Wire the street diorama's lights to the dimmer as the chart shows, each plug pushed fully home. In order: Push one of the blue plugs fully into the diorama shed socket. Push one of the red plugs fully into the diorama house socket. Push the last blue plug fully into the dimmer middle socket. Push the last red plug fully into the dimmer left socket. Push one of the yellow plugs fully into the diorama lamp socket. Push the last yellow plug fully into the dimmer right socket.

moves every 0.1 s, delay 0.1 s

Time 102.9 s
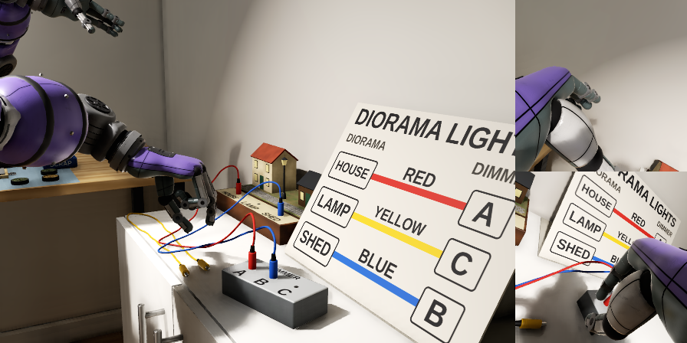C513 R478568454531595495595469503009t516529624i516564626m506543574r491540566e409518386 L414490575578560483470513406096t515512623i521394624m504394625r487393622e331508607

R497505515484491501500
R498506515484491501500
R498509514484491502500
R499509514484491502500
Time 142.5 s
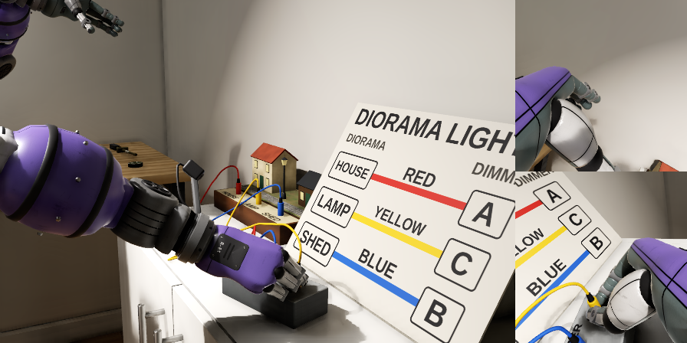C513 R514578423558560556570500428000t517536624i516556625m506545563r489543556e409518386 L413490575578560483470513406096t515512623i521394624m504394625r487393622e330508607

hold
hold
R500503501
R500501501t500520493i504481492
R500501501t500507498i501493498
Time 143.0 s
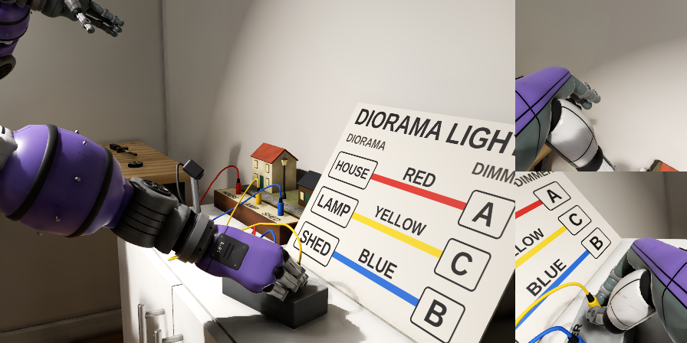C513 R514578423557560556570500428000t517536624i516556625m506545563r489543556e408518386 L413490575578560483470513406096t515512623i521394624m504394625r487393622e330508607

Rt500499500i498500500
Ri494502500
Rt500499499i498502499
Rt500498499i499502499
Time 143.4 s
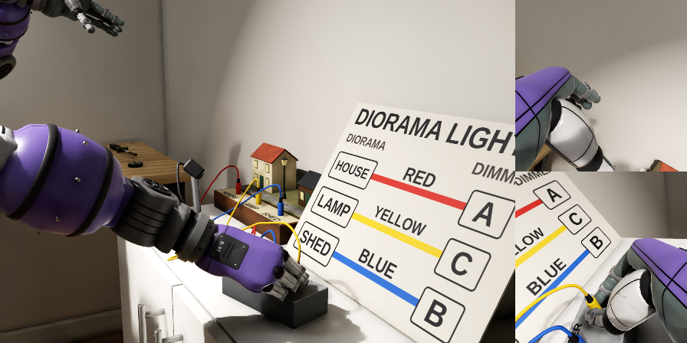C513 R514578424557560556570500429003t517534624i517558626m506545563r489543556e408518386 L413490575578560483470513406096t515512623i521394624m504394625r487393622e330508607

Rt500496500i499504500m500500502r500499502
Rt499496500i499505500m500501504r500499505
R499499500t498497501m500499505r501498506
R495495495i499502500m500498508r501498506
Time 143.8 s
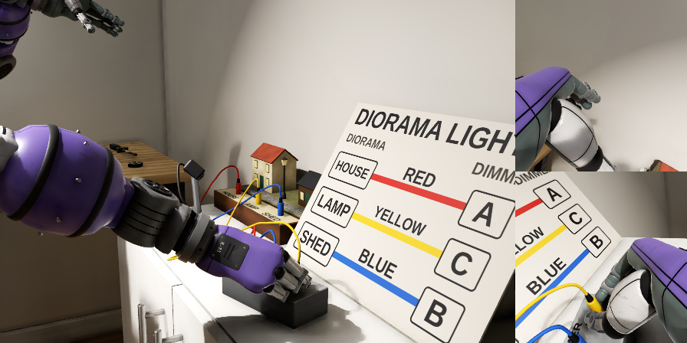C513 R514578424557560556570500429009t517530624i516563625m506546566r489541559e409518386 L414490575578560483470513406096t515512623i521394624m504394625r487393622e330508607

R489491489m500498505r500499505
R483484483m500499505
R478478479t500497500i500503500
R476474477t500492500i500509500r500500501e470482483
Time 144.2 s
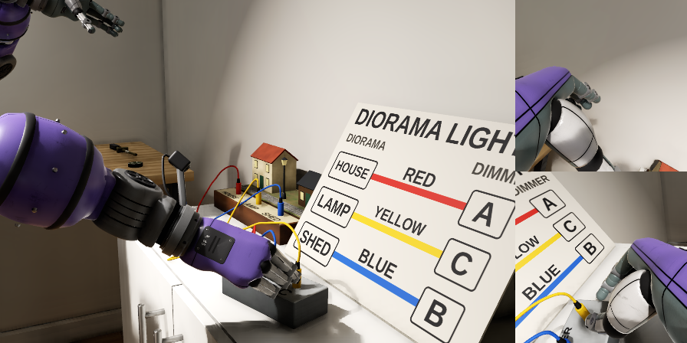C513 R509573418557560556570500428010t515529625i515564625m507543573r490540565e404515383 L414490575578560483470513406096t515512623i521394624m504394625r487393622e330508607

R476472478t500487500i500514500
R477470479t500484500i500517500m500500501
R479469479t500486500i500513500
R480467479
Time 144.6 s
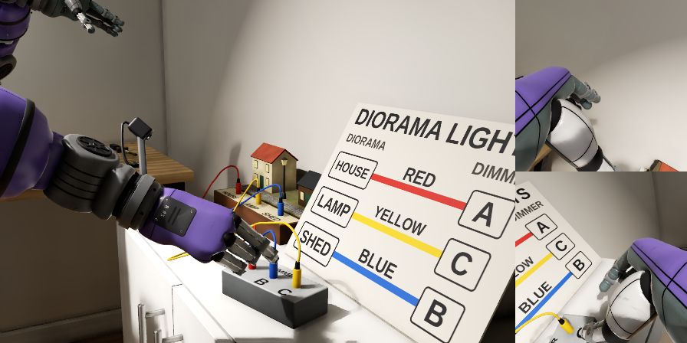C513 R499561409557560556570500428033t515514625i515581625m507543574r490540566e391506376 L413490575578560483470513406096t515512623i521394624m504394625r487393622e330508607

R481468482
R488480490
hold
R501500500
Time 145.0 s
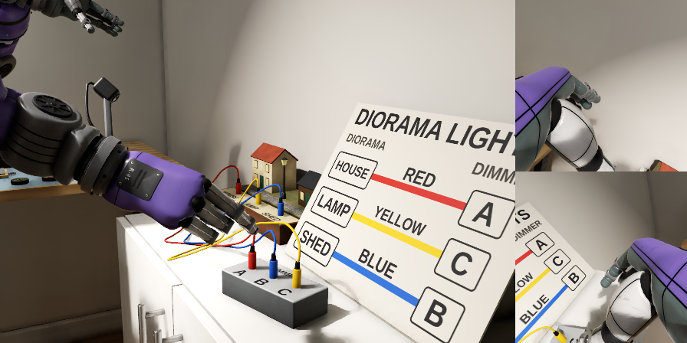C513 R492551403557560556570500428041t515508625i515585625m507543574r490540566e381496374 L413490575578560483470513406096t515512623i521394624m504394625r487393622e330508607

hold
R500501500t500502500i500497500
R503506503t500508500i500491500
R507513507t500511500i500488500
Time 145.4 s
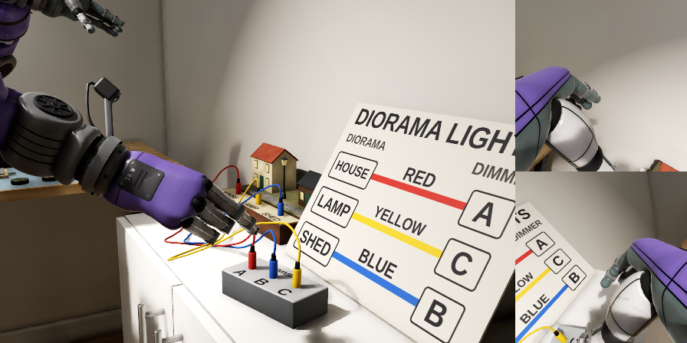C513 R493551403557560556570500429039t515509625i515584625m507543574r490540566e381496374 L413490575578560483470513406096t515512623i521394624m504394625r487393622e330508607

R512520511t500510500i500488500
R514524513t500509500i500488500
R516525515t500509500i500495500
R518526517t500505500i500495500
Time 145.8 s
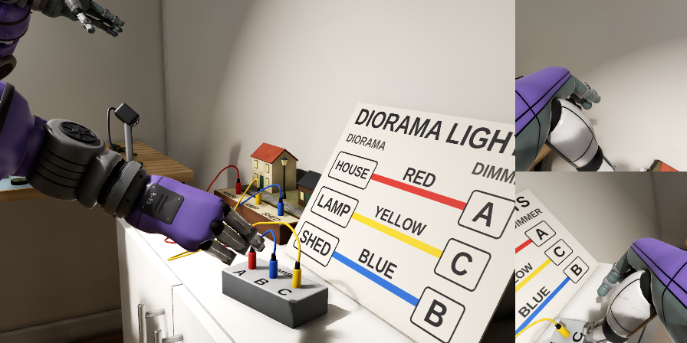C513 R498560408557560556570500429020t515521625i515569625m507543574r490540566e387503375 L414490575578560483470513406096t515512623i521394624m504394625r487393622e330508607

R519525518t501506499i501493499m500500499
R519523518t500502500i500498500m499500500
R518522518t500506499i500495499
R518521518t501514496i502488496m500500497r500501498
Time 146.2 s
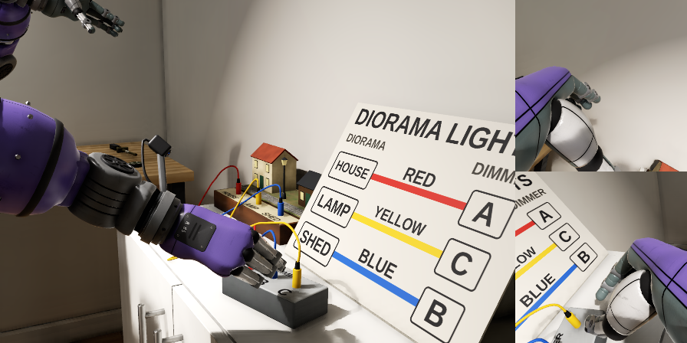C513 R506570415557560556570500429011t515527624i516564625m506543574r490540566e397511379 L414490575578560483470513406096t515512623i521394624m504394625r487393622e330508607

R516516515t500501500i500502500m500501500r500500501
R512512511i499506501r500500501
R506507506t499493502m500500502
Ri499503501
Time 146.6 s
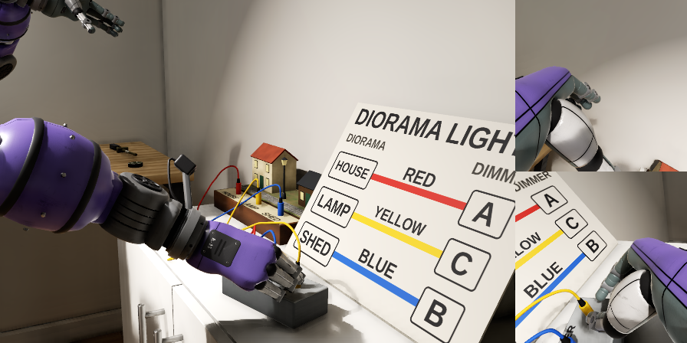C513 R512577422557560556570500429009t515530624i516564625m506544574r490540566e406516384 L414490575578560483470513406096t515512623i521394624m504394625r487393622e330508607

hold
Rt500499500
hold
R502500502
R504501504
R506501505
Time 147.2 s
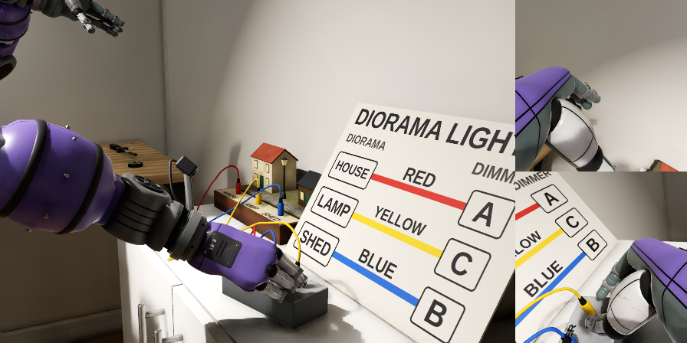C513 R512577422557560556570500429011t515528624i515566625m506543574r490540566e406517384 L414490575578560483470513406096t515512623i521394624m504394625r487393622e330508607

R505501505
R503501503
hold
R500500500
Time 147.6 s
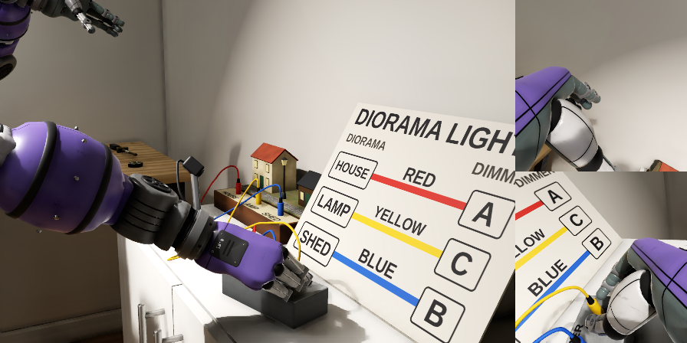C513 R514577424557560556570500429011t515528624i515566625m506543574r490540566e408518386 L414490575578560483470513406096t515512623i521394624m504394625r487393622e330508607

Rt500503500i500497500
Rt500505500i500495500
Rt500505500i500495500
Rt500504500i501494500
Rt500504500i501495500
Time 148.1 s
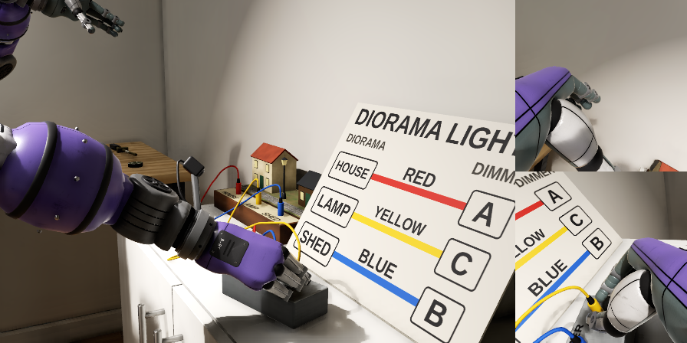C513 R514577424557560556570500429005t515532624i515561626m506543574r490540566e408518386 L414490575578560483470513406096t515512623i521394624m504394625r487393622e330508607

Rt500504500i501494500
Rt500501500i500498500
Rt500504498i500495498m500500499r500500499
Rt501509497i501491496m500500497r500500497
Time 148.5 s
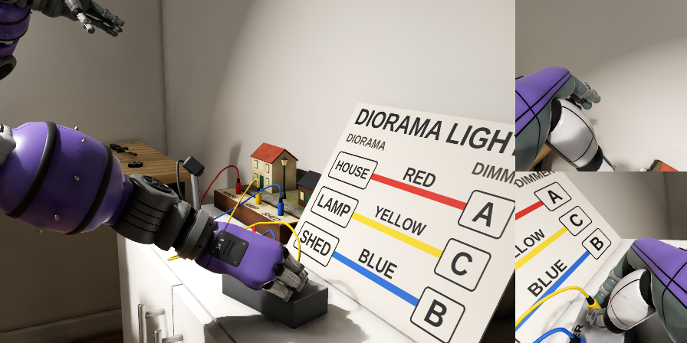C513 R514577424557560556570500429001t515534625i516558626m506543574r490540566e408518386 L413490575578560483470513406096t515512623i521394624m504394625r487393622e330508607

Rt501510497i502490496
Rt501510497m500500497r500500497
Rm500500497r500500497
Rm500500497
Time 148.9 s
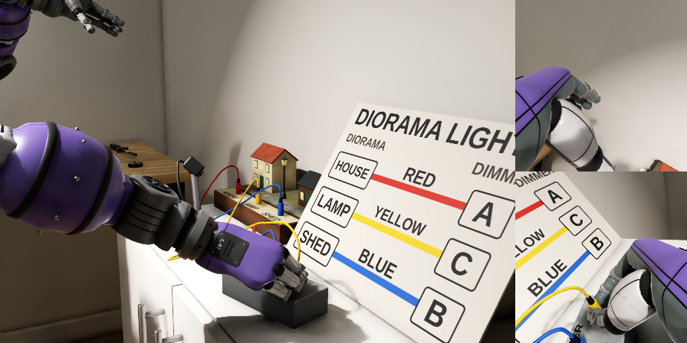C513 R514577424557560556570500429000t515535624i516557625m506544571r490540563e408518386 L414490575578560483470513406096t515512623i521394624m504394625r487393622e330508607

Rm500500497r500500497
hold
Rm500500497r500501497
hold
Rm500500497r500501498
R500499501
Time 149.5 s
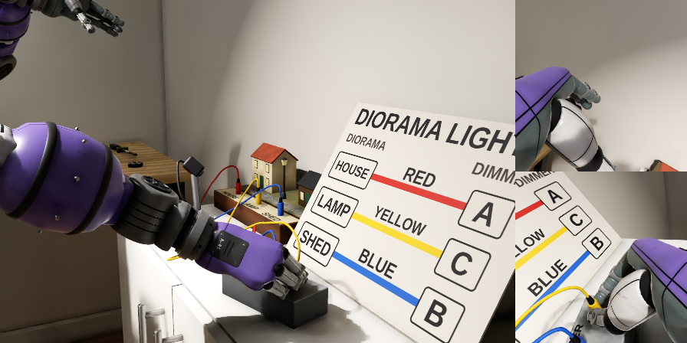C513 R514577424557560556570500429000t515535624i517557625m506544566r490541558e408518386 L414490575578560483470513406096t515512623i521394624m504394625r487393622e330508607

Rm500501498r500501498
hold
hold
Rt502516495i502484494r500501501
R501499500t504524490i504476489
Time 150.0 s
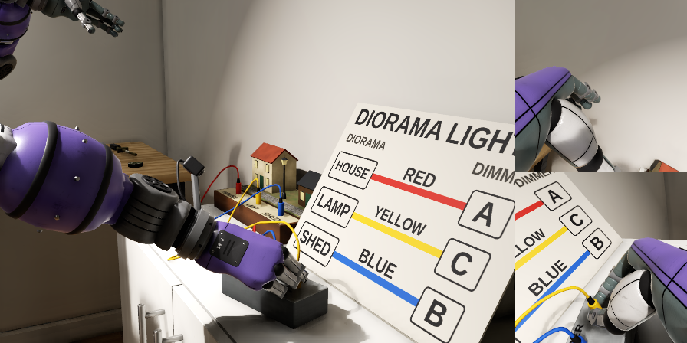C513 R514577424557560556570500429001t515535624i517557625m506545564r490542556e408518386 L414490575578560483470513406096t515512623i521394624m504394625r487393622e330508607

R501500500t504525489i505475488r500501500
Rt504526489i505475488
R500501500m500500499
R500502500
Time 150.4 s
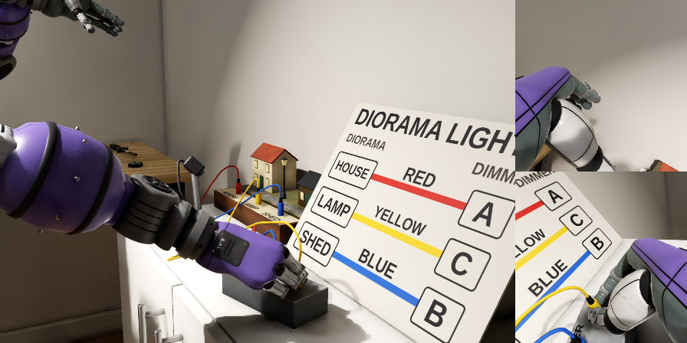C513 R514577424557560556570500429000t515536624i516556625m506545564r490543556e408518386 L413490575578560483470513406096t515512623i521394624m504394625r487393622e330508607

R500503500
R500504501
R500506501
R500507501
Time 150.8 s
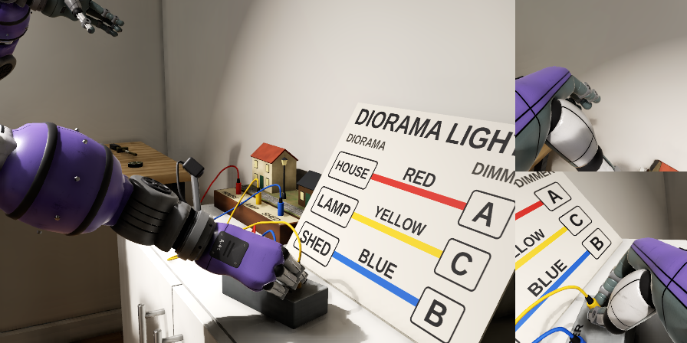C513 R514578424557560556570500428000t516536624i516556625m506545563r490543556e408518386 L413490575578560483470513406096t515512623i521394624m504394625r487393622e330508607

R501507501
R501508501
hold
hold
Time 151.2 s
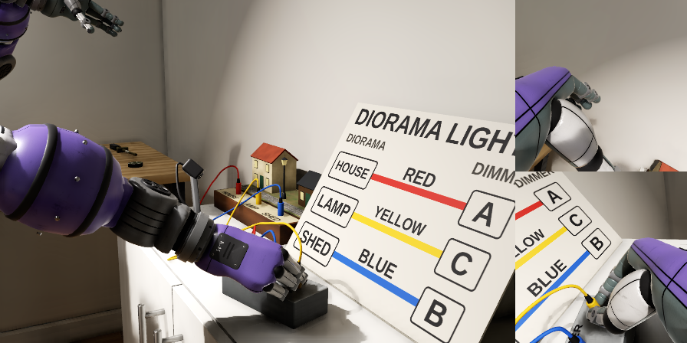C513 R514578423558560556570500428000t517536624i516556625m506545563r490543556e408518386 L413490575578560483470513406096t515512623i521394624m504394625r487393622e330508607

R500504501
R500500501t501519493i504481492
R501500502t500507498i501493498
Rt500499500i500501500
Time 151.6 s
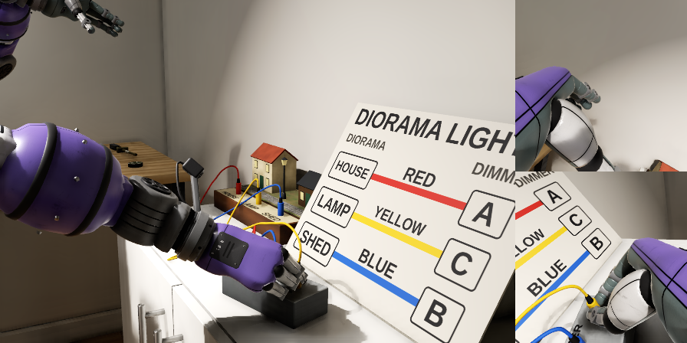C513 R514578423557560556570500429000t516536624i516556625m506545563r490543556e408518386 L413490575578560483470513406096t515512623i521394624m504394625r487393622e330508607

Rt501499500
Rt501498500i500501500
Rt501498500i500501500
R500500500t500495500i499505500m500500502r500499501
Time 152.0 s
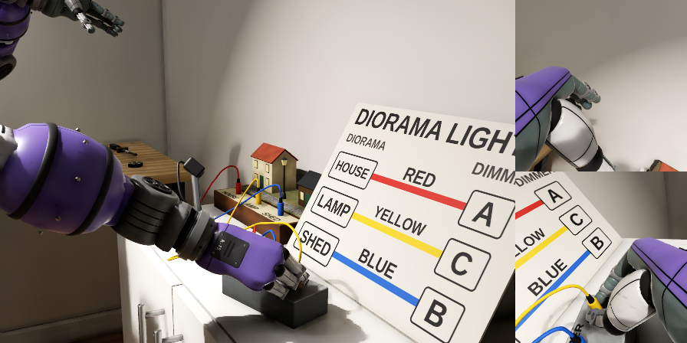C513 R514578424557560556570500429003t516533624i516559626m506545563r490543556e408518386 L414490575578560483470513406096t515512623i521394624m504394625r487393622e330508607

Ri499506499r500499505
Rt499497500m500499507r500499505
Ri500502500m500499504r500499505
R499499499t499500500m500498505r500499505
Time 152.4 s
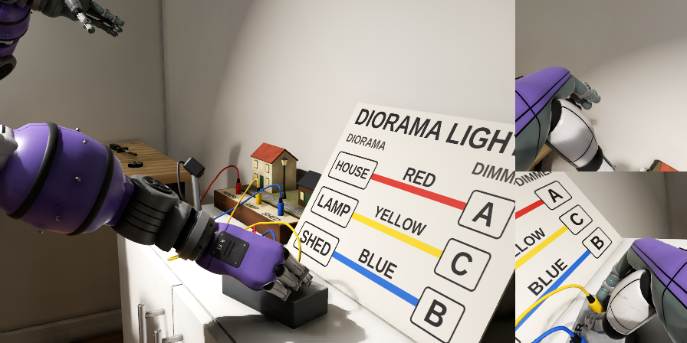C513 R514578424557560556570500429009t516529624i515564625m507544567r490542561e408518386 L413490575578560483470513406096t515512623i521394624m504394625r487393622e330508607

R495496495m500499504r500499504
R489491489m500499504r500499503
R483485483
R478479479t500497500i500503500m500501502
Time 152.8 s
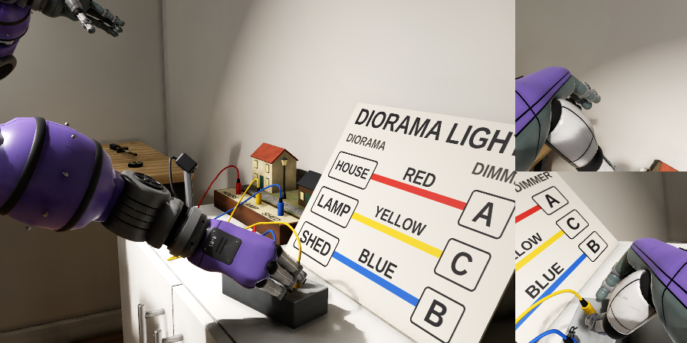C513 R511575421557560556570500428009t515529624i515564625m507542572r490541565e406516384 L414490575578560483470513406096t515512623i521394624m504394625r487393622e330508607

R476475478t500491500i500509500
R477473478t500486500i500514500
R477469478t500483500i500517500m500501501
R478468479t500487500i500513500
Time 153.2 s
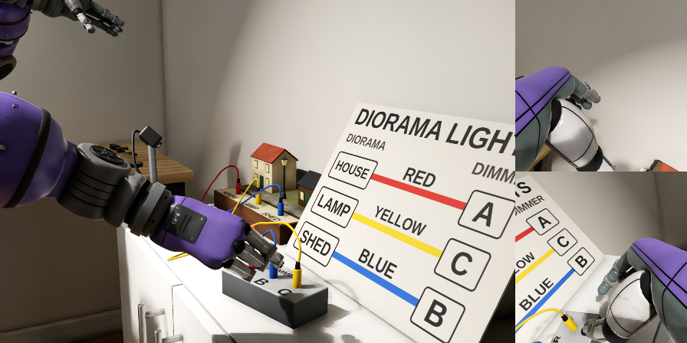C513 R501564411557560556570500428025t515519624i515576625m507543574r490540566e394508377 L414490575578560483470513406096t515512623i521394624m504394625r487393622e330508607

R479467480t500492500
R482470482
R489480489
R496492496
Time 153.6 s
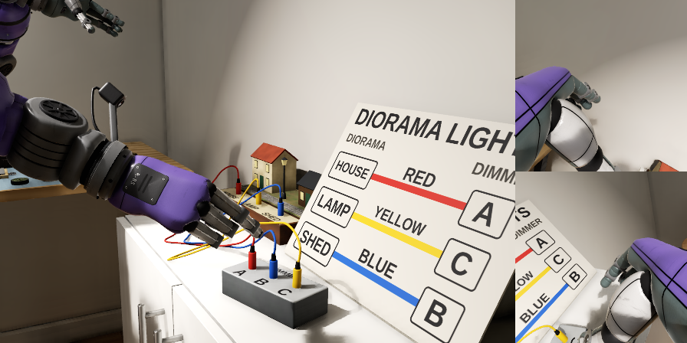C513 R493551403557560556570500428041t515508624i515585625m507544574r490540566e382498374 L413490575578560483470513406096t515512623i521394624m504394625r487393622e330508607

hold
hold
hold
hold
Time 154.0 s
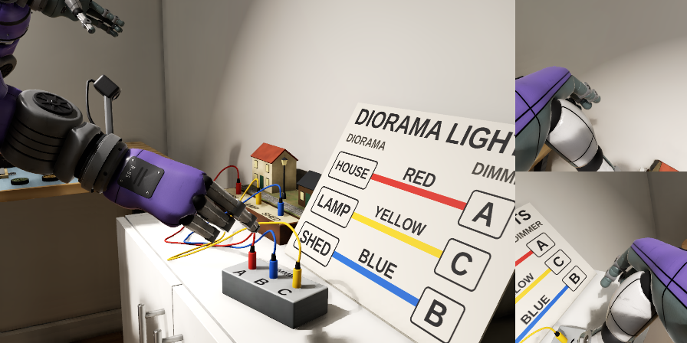C513 R492550403557560556570500429041t515508624i515586625m507544574r490540566e381496374 L414490575578560483470513406096t515512623i521394624m504394625r487393622e330508607

hold
hold
hold
hold
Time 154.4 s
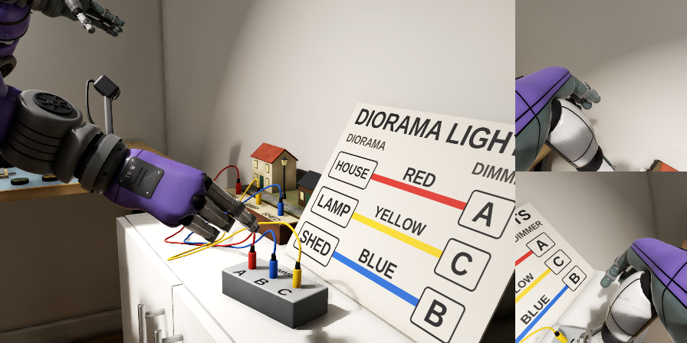C513 R492550403557560556570500429041t515508624i515586625m507544574r490540566e381496374 L414490575578560483470513406096t515512623i521394624m504394625r487393622e330508607

hold
hold
hold
hold
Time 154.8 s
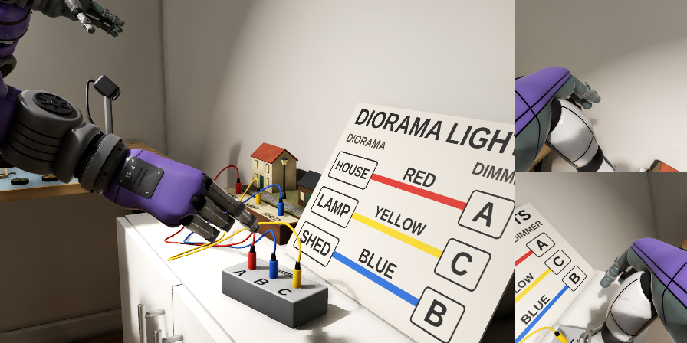C513 R492550403557560556570500429041t515508624i515586625m507544574r490540566e381496374 L414490575578560483470513406096t515512623i521394624m504394625r487393622e330508607

done
